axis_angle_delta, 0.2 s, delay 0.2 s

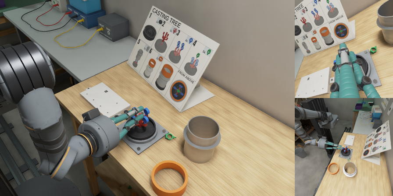R 367 -376 1006, 95 19 -24, 23 -96 15, 17. Base. Camera 4 -826 1575, 50 56 -66, 75 -66 1

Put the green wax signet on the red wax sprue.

position: 2.1 -1.3 -0.5; rotation: -0.83 0.04 0.56 48.0
base: 0.0 0.0 0.0
